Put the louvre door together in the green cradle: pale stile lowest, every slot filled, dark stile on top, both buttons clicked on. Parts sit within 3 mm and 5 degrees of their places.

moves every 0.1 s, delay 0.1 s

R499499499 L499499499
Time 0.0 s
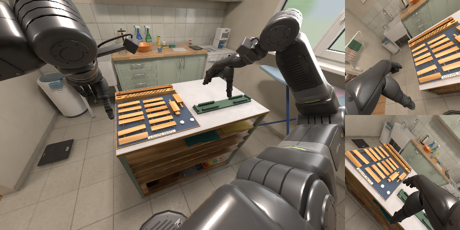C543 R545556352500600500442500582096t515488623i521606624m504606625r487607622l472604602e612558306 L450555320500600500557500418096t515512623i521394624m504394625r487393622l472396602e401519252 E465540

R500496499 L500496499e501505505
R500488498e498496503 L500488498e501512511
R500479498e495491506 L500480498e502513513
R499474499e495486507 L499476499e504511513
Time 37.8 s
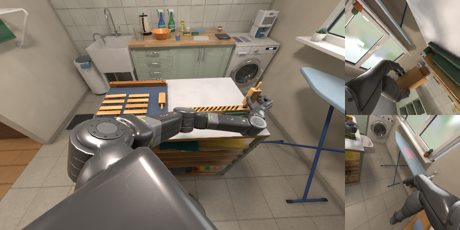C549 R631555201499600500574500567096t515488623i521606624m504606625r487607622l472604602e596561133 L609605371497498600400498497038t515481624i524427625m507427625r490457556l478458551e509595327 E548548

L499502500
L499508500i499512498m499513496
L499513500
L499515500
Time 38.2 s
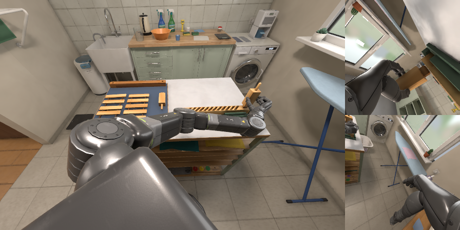C549 R631555201500600500574500567096t515488623i521606624m504606625r487607622l472604602e596561133 L610608371498498600400499498038t513481624i524427625m506427625r490457556l478458551e509596326 E548548

L498516501
L497515502t507477495
L496513503
Lt512477495m500514495
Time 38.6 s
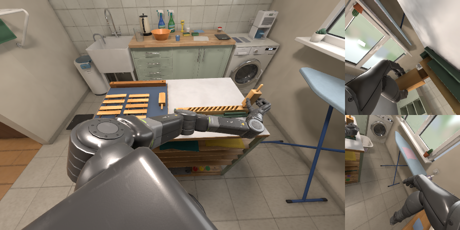C549 R631555201500600500574500567096t515488623i521606624m504606625r487607622l472604602e596561134 L610610371498497600400500498038t509480624i524427625m506426625r490457556l478458551e510597326 E548548

hold
hold
L497503503
L497497503t511477495
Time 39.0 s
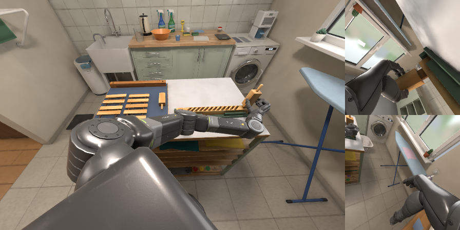C549 R631555201500600500574500567096t515488623i521606624m504606625r487607622l472604602e596561133 L610610371498497600400499498038t511481624i524427625m506427625r490457556l478458551e510597326 E548548

L497493503
L498490502
L499491501
L499494500500500499500t501475494i498513497m500510497
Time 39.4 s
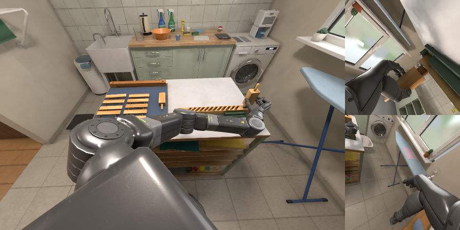C549 R631555201500600500574500567096t515488623i521606624m504606625r487607622l472604602e596561132 L609607371497498600400498497038t520482624i524427626m506429625r490457556l478458551e509596326 E548548

hold
Lt499475494m500509497
hold
L499499501500500501500
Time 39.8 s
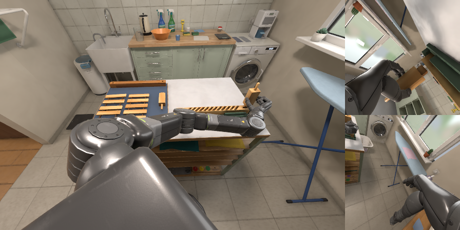C549 R631555201500600500574500567096t515488623i521606624m504606625r487607622l472604602e596561133 L609607371497498600400499497038t518482624i523427625m506429625r490457556l478458551e509596327 E548548

L500498500499500503500t499476494
L500497500498499506500
L500496500496499508500
L500496500496499508500
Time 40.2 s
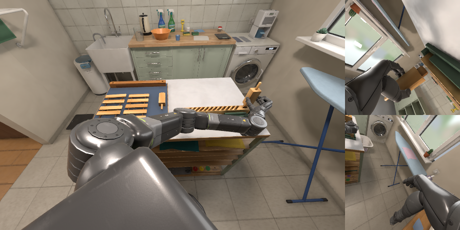C549 R631555201500600500574500567096t515488623i521606624m504606625r487607622l472604602e596561133 L610607371497500600400492497038t517481624i523427625m506429625r490457556l478458551e510595327 E548548

L500497500497499506500
L499498500498500504500
L499498500499500502500
hold
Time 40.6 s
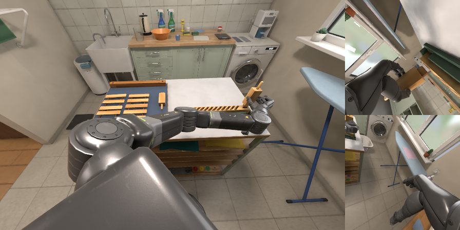C549 R631555201499600500574500567096t515488623i521606624m504606625r487607622l472604602e596561133 L610606371496503600401485497038t516481624i523427625m506429625r490457556l478458551e511593327 E548548

L499499500t499476494i499512497
hold
hold
hold
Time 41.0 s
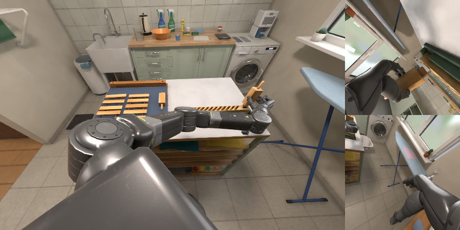C549 R631555201500600500574500567096t515488623i521606624m504606625r487607622l472604602e596561133 L610606371496503600401485496038t514481624i524428625m506428625r490457556l478458551e511593327 E548548

L498499500501500498500
L498499501501500496500
L498499501501500494500
L498500501501501495500
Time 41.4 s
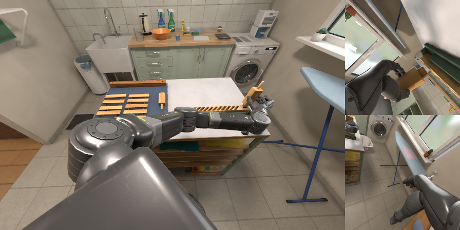C549 R631555201500600500574500567096t515488623i521606624m504606625r487607622l472604602e596561133 L610606371496503600401490496038t514481624i524428625m506428625r490457556l478458551e510594327 E548548

L498502500
L498504500500500499500
L499509500t503476495
L499513500
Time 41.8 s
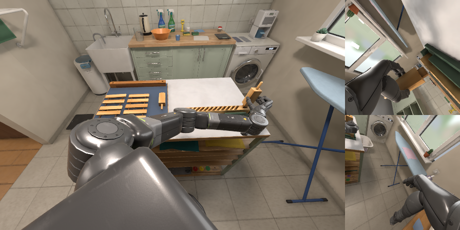C549 R631555201500600500574500567096t515488623i521606624m504606625r487607622l472604602e596561133 L610608371496502600400492497038t514481624i524428625m506428625r490457556l478458551e510595326 E548548

L499515500
L498515501
L497514502
L496512503t509477495m500513496
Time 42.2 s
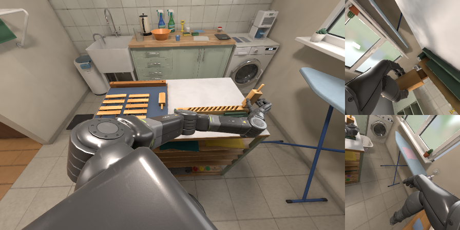C549 R631555201500600500574500567096t515488623i521606624m504606625r487607622l472604602e596561134 L611611371497501600400493497038t508480624i523428625m506427625r490457556l478458551e511596325 E548548

Lt512477495
hold
hold
L496503503
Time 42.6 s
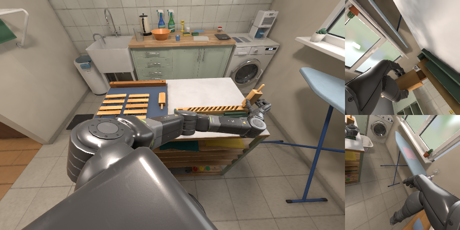C549 R631555201500600500574500567096t515488623i521606624m504606625r487607622l472604602e596561133 L611611371497501600400493497038t510481624i523428625m506427625r490457556l478458551e511596325 E548548

L496497503e498496505
L496492504t510476494
L497489503
L499490501
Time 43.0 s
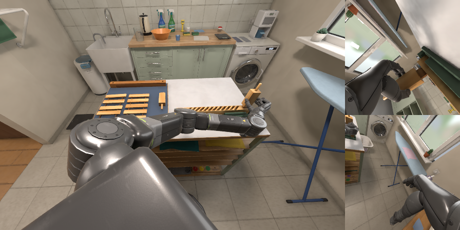C549 R631555201500600500574500567096t515488623i521606624m504606625r487607622l472604602e596561133 L610609371496502600400492497038t519481625i524427625m506429625r490457556l478458551e510595326 E548548

Lt500475494m499510497
hold
hold
Lt499476494
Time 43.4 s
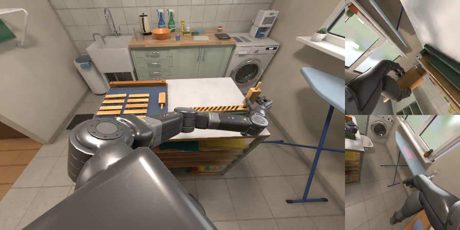C549 R631555201500600500574500567096t515488623i521606624m504606625r487607622l472604602e596561133 L610608371496502600400492497038t518481624i523427625m506429625r490457556l478458551e510595327 E548548

L499499500
L499498500500500502500
L499497500499500504500
L499497500499500505500t499476494
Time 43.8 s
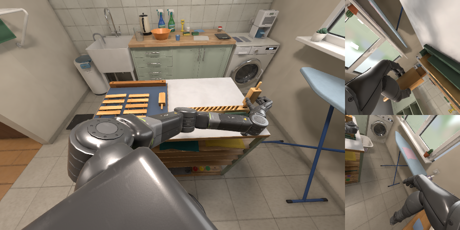C549 R631555201500600500574500567096t515488623i521606624m504606625r487607622l472604602e596561133 L610607371496503600401489497038t517481624i523427625m506428625r490457556l478458551e510594327 E548548

L499497500499500504500
hold
hold
hold
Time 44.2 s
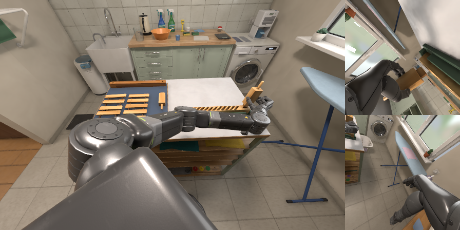C549 R631555201500600500574500567096t515488623i521606624m504606625r487607622l472604602e596561133 L610607371496503600401486497038t516481624i523427625m506428625r490457556l478458551e510593327 E548548

L498499500500500498500
L498499500501500496500
L498500501501501495500
L498500501501501496500
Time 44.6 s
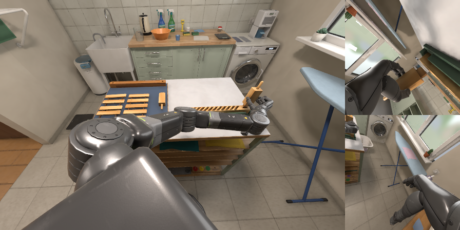C549 R631555201500600500574500567096t515488623i521606624m504606625r487607622l472604602e596561133 L610607371497503600401490497038t516481624i523427625m506428625r490457556l478458551e510594327 E548548

L498501501t499477494m500511496
L499503500
L499508500
L499513500
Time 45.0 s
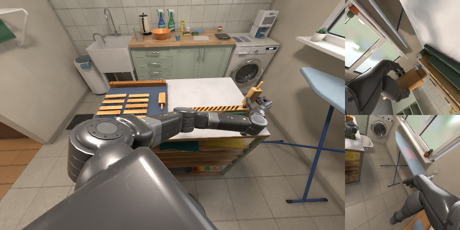C549 R631555201500600500574500567096t515488623i521606624m504606625r487607622l472604602e596561133 L610609371497502600400492498038t514481624i524427625m506428625r490457556l478458551e509595327 E548548

L499515500500500499500
L498514500
L497513500t506477495i499512498m500513496
hold
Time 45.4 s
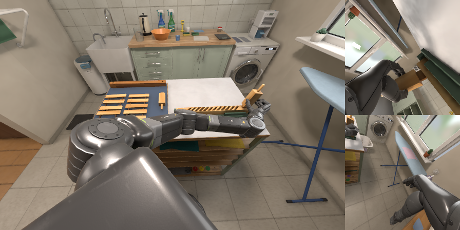C549 R631555201500600500574500567096t515488623i521606624m504606625r487607622l472604602e596561133 L610612371498501600400493498038t507480623i523427625m506426625r490457556l478458551e510596326 E548548

L496509504t512478495m500514495
hold
hold
L496503504t512477495
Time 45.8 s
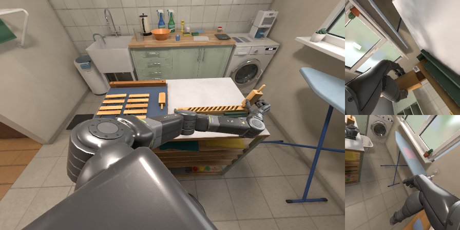C549 R631555201500600500574500567096t515488623i521606624m504606625r487607622l472604602e596561133 L611612371498501600400493498038t509480624i523428625m506427625r490457556l478458551e510596326 E548548

L496497504
L497492504
L498489502
hold
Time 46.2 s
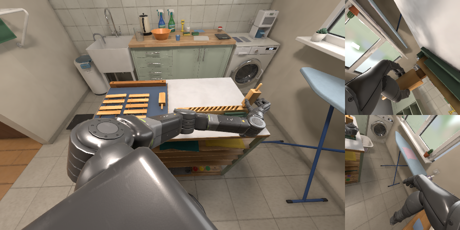C549 R631555201500600500574500567096t515488623i521606624m504606625r487607622l472604602e596561133 L610610371498503600400492498039t518482624i524427625m507429625r490457556l478458551e509596326 E548548

L499494500t502475494i498513497m499510497
hold
hold
Lt500475494
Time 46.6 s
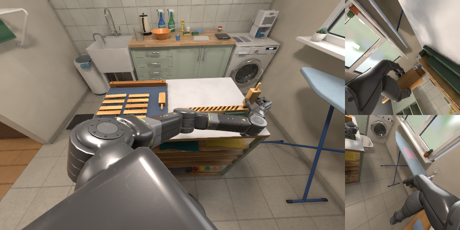C549 R631555201500600500574500567096t515488623i521606624m504606625r487607622l472604602e596561133 L610609371497502600400492498038t518482624i523427625m506429625r490457556l478458551e509595327 E548548

L499498501499500501500
L500497500498500502500
L500495500497499503500
L500496500496499504500t500476494
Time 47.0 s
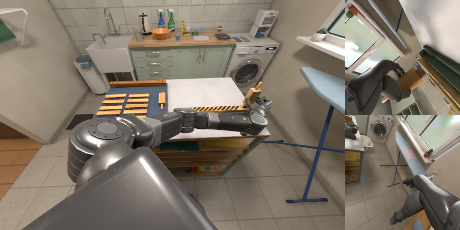C549 R631555201500600500574500567096t515488623i521606624m504606625r487607622l472604602e596561133 L610608371497505600401490497038t517482624i523427625m506429625r490457556l478458551e510595327 E548548

L499497500496500503500
L499498500
Lt499476494i500512497
hold
